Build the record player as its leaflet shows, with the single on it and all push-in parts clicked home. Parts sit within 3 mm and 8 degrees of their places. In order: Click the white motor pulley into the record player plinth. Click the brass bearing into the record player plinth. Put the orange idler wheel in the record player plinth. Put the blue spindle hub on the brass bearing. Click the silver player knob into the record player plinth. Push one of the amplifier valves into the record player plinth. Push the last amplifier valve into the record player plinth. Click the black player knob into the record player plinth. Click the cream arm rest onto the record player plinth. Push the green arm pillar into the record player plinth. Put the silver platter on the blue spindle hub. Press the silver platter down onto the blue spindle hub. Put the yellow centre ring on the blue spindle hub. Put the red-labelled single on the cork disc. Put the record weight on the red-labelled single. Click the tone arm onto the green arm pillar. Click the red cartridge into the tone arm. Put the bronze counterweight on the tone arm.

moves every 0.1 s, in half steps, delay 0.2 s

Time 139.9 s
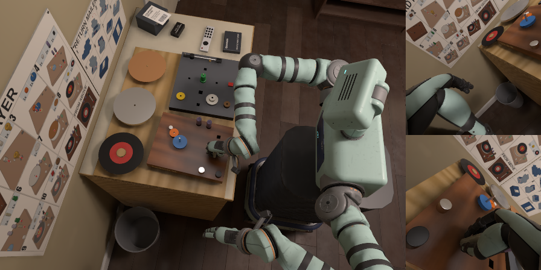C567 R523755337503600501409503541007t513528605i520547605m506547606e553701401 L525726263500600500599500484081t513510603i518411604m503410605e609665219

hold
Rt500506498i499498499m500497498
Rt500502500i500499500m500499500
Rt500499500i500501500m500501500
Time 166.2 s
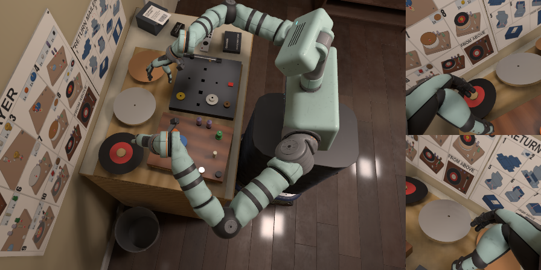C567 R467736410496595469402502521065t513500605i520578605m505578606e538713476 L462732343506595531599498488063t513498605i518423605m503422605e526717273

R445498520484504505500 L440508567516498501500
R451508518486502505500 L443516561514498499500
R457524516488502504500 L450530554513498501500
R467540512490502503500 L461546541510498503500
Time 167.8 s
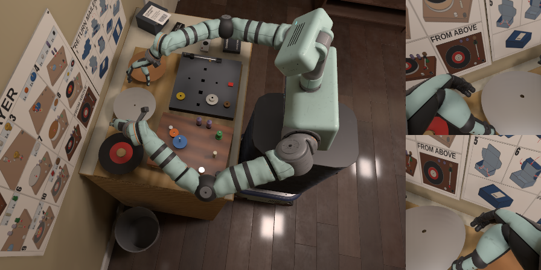C567 R445753417490586451403503525065t513500605i520578605m505578606e537727470 L437753369507587550600498491066t513500605i518422605m503421605e515732300

R504544495 L504544505
R502532493 L503532508
R501520492 L505520511
R502508486 L506508515
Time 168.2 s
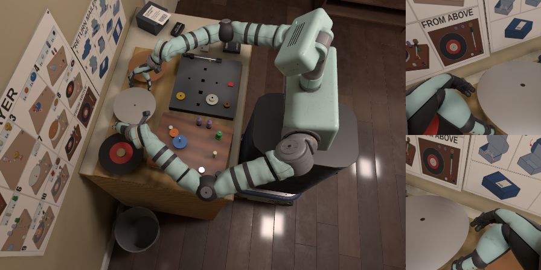C567 R445763417490586451403503524065t513500605i520578605m505578606e538731468 L437763370507587550600498490066t513500605i518422605m503421605e516737301

R502500486 L505502514
hold
hold
hold
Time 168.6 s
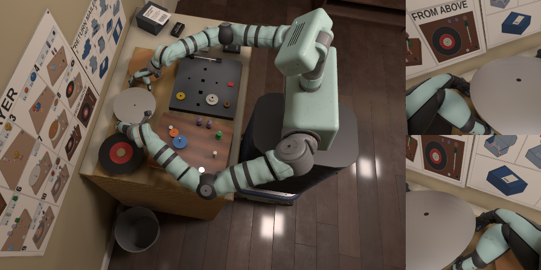C567 R445766414490586451403503524065t513500605i520578605m505578606e537733466 L438766373507587550600498491066t512500605i518422605m503421605e516738303

Lt501500499
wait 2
L502494499
hold
L503496500
hold
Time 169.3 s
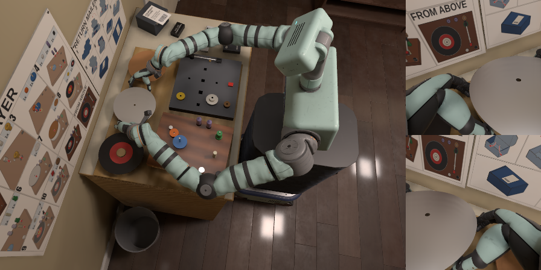C567 R445766414490586451403503524065t513500605i520578605m505578606e537733466 L437766373507587550600498490066t513500604i518422605m503421605e516738303

L504494502t501500501
R501490494 L505488506
R501480492 L504480509
R504466492 L504466509
R505452494 L505450506
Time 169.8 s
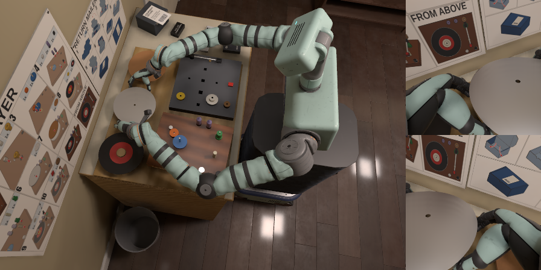C567 R444766414490587451403503525065t511500605i519579605m505578606e537733466 L437765374507587549600498491067t510501604i517421605m503421605e516738303

R505434496t504500500 L506434505t506498501i502500501
R505424494i502499500 L508424504
R508424491t505499500i503499500 L510424500t507498500i503501501
R512430486t506499500 L514430495t505499500i502502500m500501500
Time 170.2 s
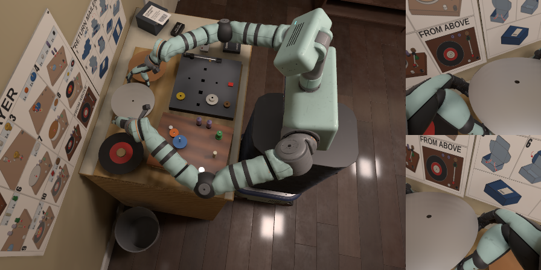C567 R444755414490587451403503525065t510501604i518579605m505578606e536729467 L437755374506587549600498491067t509500605i516421605m503421605e515734303

R522440476t506499500 L525438487t504493501i501506501m500503500
R534450465500498500500t506499500i503499500 L537450476500500500500t503485501i501511501m500505500
R544466455t507499500e499484498 L547468466500498500500
R551480451500496500500 L555480460t504492500i501507500m500501500
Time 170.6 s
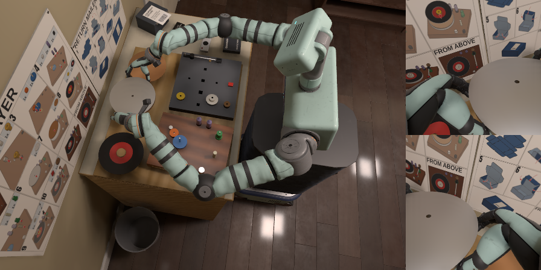C567 R447743411490587451403503525066t511500604i519579605m505578606e535722468 L441742371506587549600498491064t509498605i516421605m503423605e514728300

R559488442i503500500 L563488454t505499500i501503500m500499500
R564494435t507500500 L570494446502498499500t505503500i502500500m500498500
R568494433500496500500 L572494442t505504500i502499500m500498500
R569494432t508500500 L575494443500498500500t505504500m500498500e548500433
